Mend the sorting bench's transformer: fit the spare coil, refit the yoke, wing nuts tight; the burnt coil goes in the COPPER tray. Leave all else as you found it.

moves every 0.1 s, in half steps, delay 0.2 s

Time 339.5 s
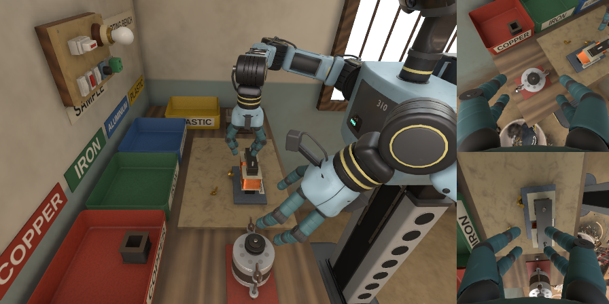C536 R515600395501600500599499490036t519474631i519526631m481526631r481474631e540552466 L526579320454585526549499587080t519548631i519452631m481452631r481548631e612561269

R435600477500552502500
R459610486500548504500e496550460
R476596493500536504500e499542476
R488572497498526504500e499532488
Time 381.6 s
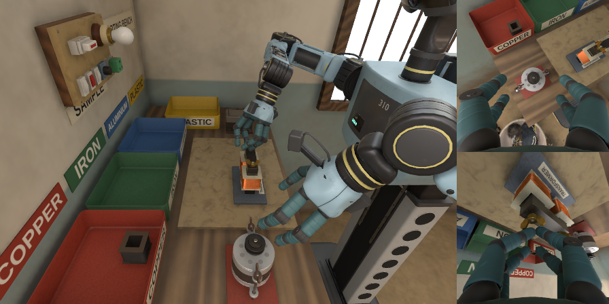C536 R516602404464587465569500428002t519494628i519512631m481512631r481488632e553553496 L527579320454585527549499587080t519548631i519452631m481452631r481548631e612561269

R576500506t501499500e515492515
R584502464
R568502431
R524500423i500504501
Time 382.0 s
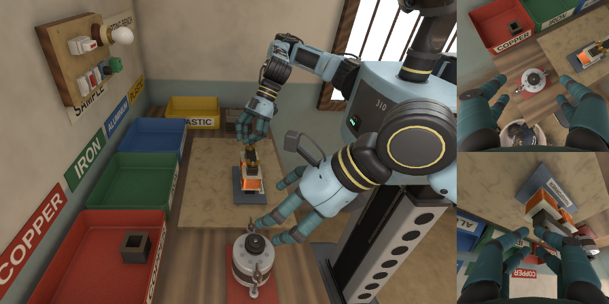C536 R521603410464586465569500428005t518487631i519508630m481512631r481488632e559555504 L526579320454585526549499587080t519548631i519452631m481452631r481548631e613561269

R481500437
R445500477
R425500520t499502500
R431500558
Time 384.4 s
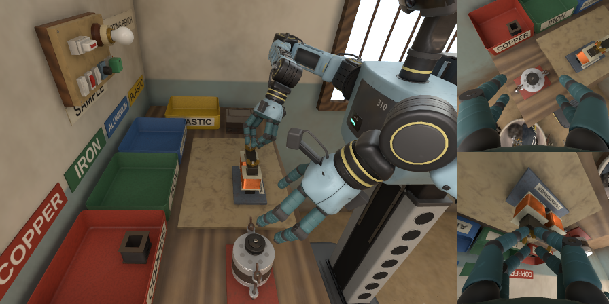C536 R526603405463586465569500428006t519488631i519510630m481512631r481488632e557554501 L527579321454585526549499587080t519548631i519452631m481452631r481548631e612561269

R436498503
R436498533t499500500
R444498545500500500500t499497501
R454492538504500496500t498491503
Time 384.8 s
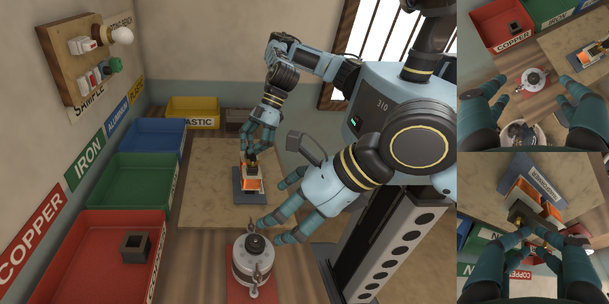C536 R521603400464587466569500428002t520493629i519511631m481512631r481488632e551553494 L527579320454585526549499587080t519548631i519452631m481452631r481548631e612561269

R473488525513496489500t499487505
R497478512525486483500t500495502
R520476505537472478500t500499500
R536486504548458472500t500502499
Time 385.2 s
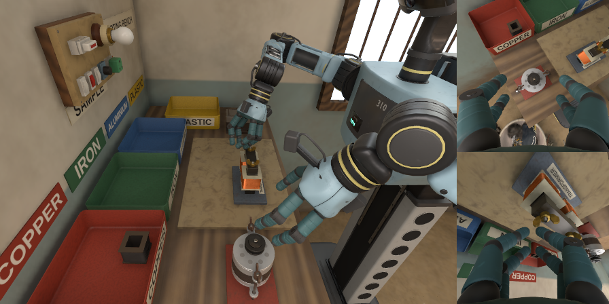C536 R513602405468589468570500428010t518487631i519512631m481512631r481488632e553553496 L526580320454585526549499587080t519548631i519452631m481452631r481548631e612561269

R542496506550448467500
R538504508546448468500
R532504508536454472500e477484443
R522504505523470481500
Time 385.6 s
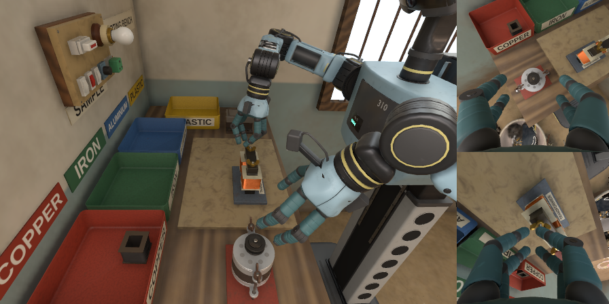C536 R519600406488598487585504447008t518488631i519512631m481512631r481488632e548549488 L526579320454585526549499587080t519548631i519452631m481452631r481548631e612561269

hold
hold
R504500502502498498500
hold
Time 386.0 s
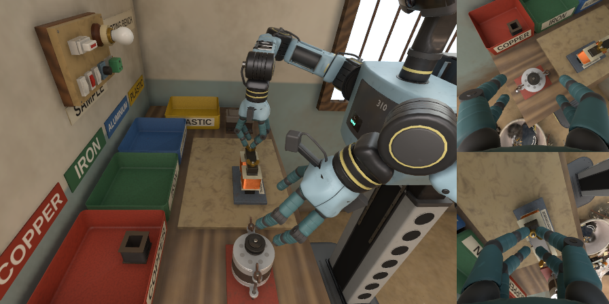C536 R522601407499600499592500462008t518488631i519512631m481512631r481488632e545547481 L526579320454585526549499587080t519548631i519452631m481452631r481548631e612561269

hold
hold
R502510502t500504500i500496500m500495500r500506499
R504520504500502500500
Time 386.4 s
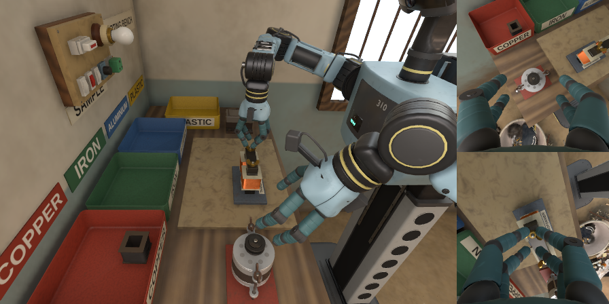C536 R522601407500600500593500463008t518488631i519512631m481512631r481488632e545547480 L526579320454585526549499587080t519548631i519452631m481452631r481548631e612561269

R504526504500508500500t500504500i500496500m500495500
R502524502500518500500t500504500i500496500m500495500r500504500
R502516502498538502500t500504500i500496500
R502508502498560502500t500502499i500496498m500496498r500504498
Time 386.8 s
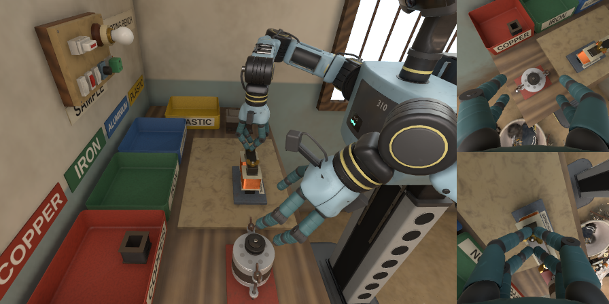C536 R523604407500600500592500460000t518492631i519508631m481508631r481493631e545548480 L526579320454585526549499587080t519548631i519452631m481452631r481548631e612561269

R502504502500594500500t501506497i500490496m500489495r500511495e502492500
R502500502500620500500t501503499i500494498m500493497r500507497
R502500502500638498500
R502498502498646500500t500503499e504482498
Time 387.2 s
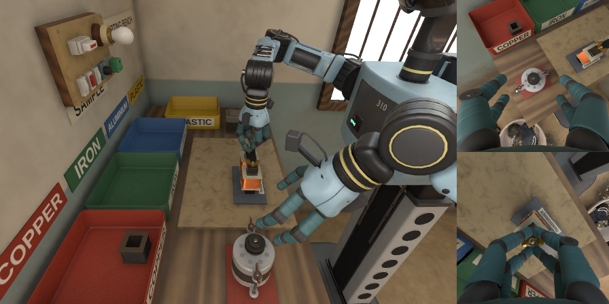C536 R523606407500600500571500430000t518494630i519506631m481506631r481494631e545549481 L526579320454585526549499587080t519548631i519452631m481452631r481548631e612561269

R502500502498650500500i500495498
R502498502500650500500m500494498r500505498
R504500504500650500500t500502499i500496498e506480498
R502498504500650500500m500494497
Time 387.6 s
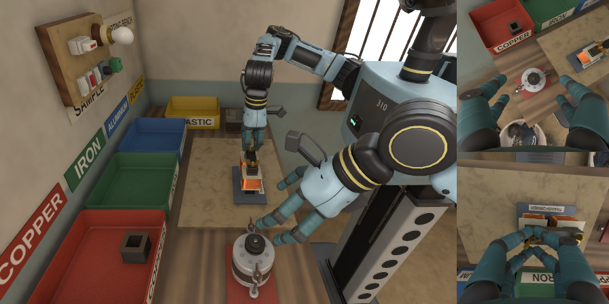C536 R522606407500600500497500400000t519494631i519506631m481506631r481494631e545546480 L526579320454585526549499587080t519548631i519452631m481452631r481548631e613561269

R502498502498650500500m500494497e508474496
R502498502498650500500
R502500502498650500500r500504498
R502500502500648500500m500495498e506478494
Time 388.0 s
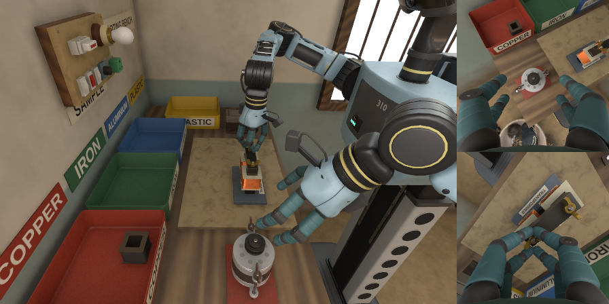C536 R522606407500600500423500436000t519493631i519506631m481506631r481494631e546543479 L526579320454585526549499587080t519548631i519452631m481452631r481548631e612561269

R502500502500638500500
R502500502500628500500
R502500502498616500500e506480494
R502498502498606500500i500497498m500495497r500503498
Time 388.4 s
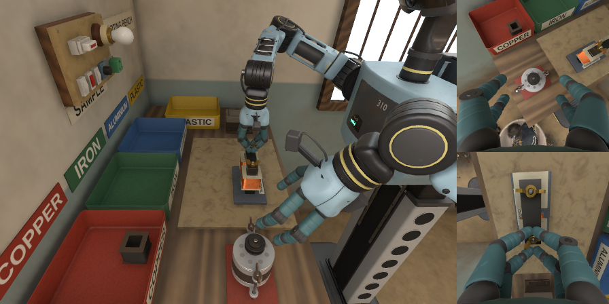C536 R523606407500600500401500511000t519493631i519506631m481507631r481495631e547539478 L526579320454585526549499587080t519548631i519452631m481452631r481548631e612561269

R502498502500588500500m500496497
R502498502500570500500
R502498502500544500500t500502499i500498499
hold
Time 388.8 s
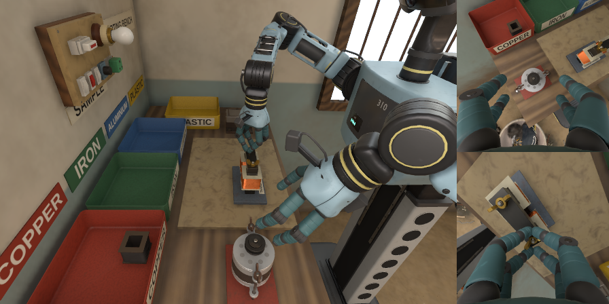C536 R522606407500600500422500562000t519493631i519505630m481507631r481495630e548536478 L526579320454585526549499587080t519548631i519452631m481452631r481548631e613561269

Ri500499499
R502498504500506500500r500502499
hold
Rt500502499m500496498
R502498504500500500500t500499499i500502500m500499499r500499499
R502496502500490500500t500490500i500511501m500509501r500488501
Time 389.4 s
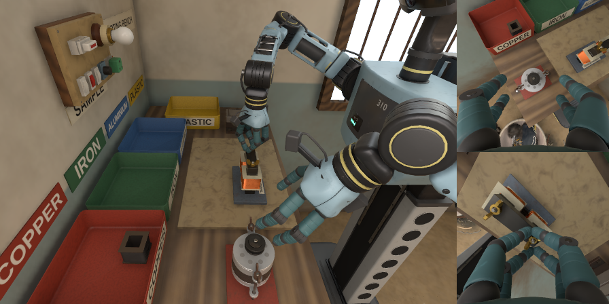C536 R522606407500600500430500572000t519492631i519505630m481508631r481495630e549536478 L526579320454585526549499587080t519548631i519452631m481452631r481548631e613561269

R502488504500478500500t500481500i500522501m500520501r500477501
R504472504498464502500t500480501i500525502m500522501r500474502
R503458514498464504500t500487500i500526502m500516500r500474502
R504446532496472508500i500518501m500508499r500486500e526484537
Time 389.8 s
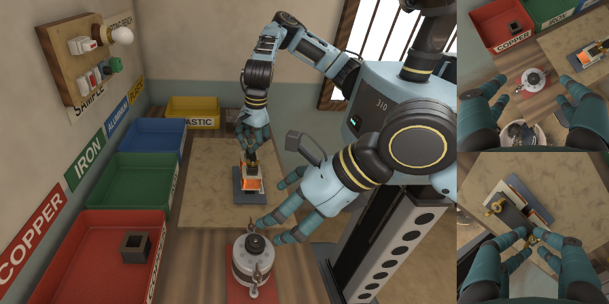C536 R522605407500600500425500566016t519479631i519512629m481519632r481486630e548536478 L526579320454585526549499587080t519548631i519452631m481452631r481548631e613561269

R505440564491490514500t500499500i500505500m500502499r500496500
R507440600485510521500i500499500r500502500
R509444633480526529500i500497500m500499500
R510448653474534531500i500497500r500503500
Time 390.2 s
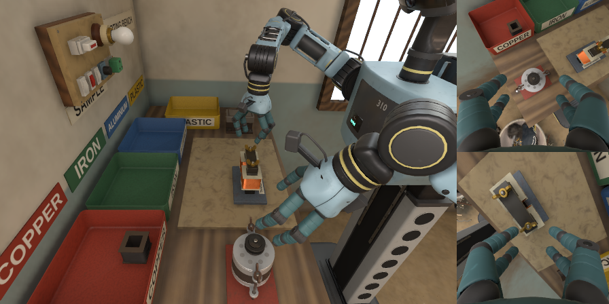C536 R523597413495600497416498555046t519471631i519532631m481530631r481468631e552534484 L526579320454585527549499587080t519548631i519452631m481452631r481548631e612561269

R510452661472538533500t500501500
R510452663468540530500
R510454659468540528500i500499500m500499500r500502500
R510456653469538526500r500501500
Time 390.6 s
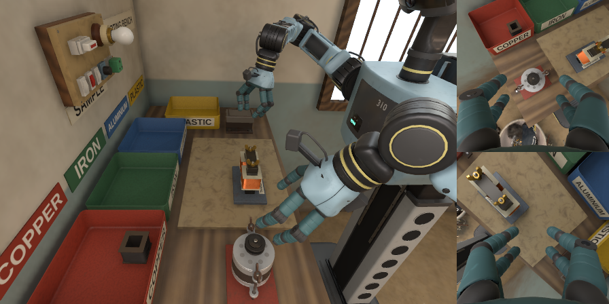C536 R523588437476596484429493570042t519471631i519529631m481529631r481471631e571540509 L526579320454585527549499587080t519548631i519452631m481452631r481548631e613561269

R509464631473532523500
R507474600479524517500
R505484564487516509500
R502492532494508504500
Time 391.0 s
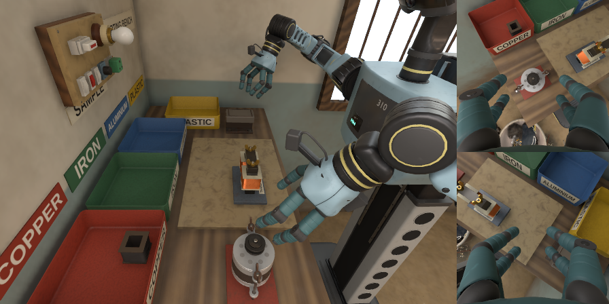C536 R524581460458587474444498583041t519472631i519529631m481529631r481471631e596560523 L526579320454585527549499587080t519548631i519452631m481452631r481548631e612561269

R501496512
hold
hold
hold
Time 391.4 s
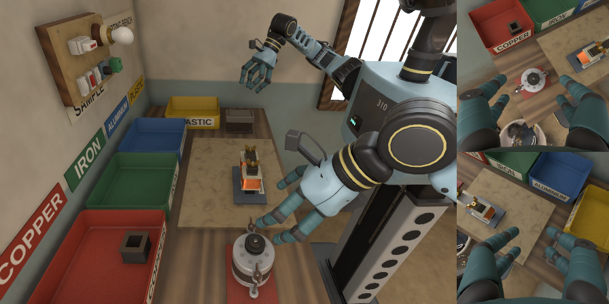C536 R524579466455585472448500586041t519472631i519529631m481529631r481471631e603566524 L526579320454585526549499587080t519548631i519452631m481452631r481548631e612561269

hold
hold
hold
hold
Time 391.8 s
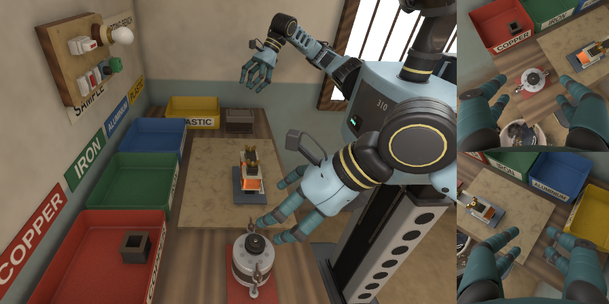C536 R524579466455585473449500586041t519472631i519529631m481529631r481471631e603566524 L526579320454585526549499587080t519548631i519452631m481452631r481548631e612561269

hold
hold
hold
hold
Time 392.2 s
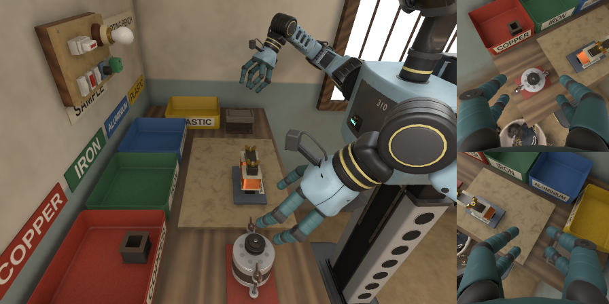C536 R524579466455585473449500586041t519472631i519529631m481529631r481471631e603566524 L526579320454585526549499587080t519548631i519452631m481452631r481548631e612561269

done
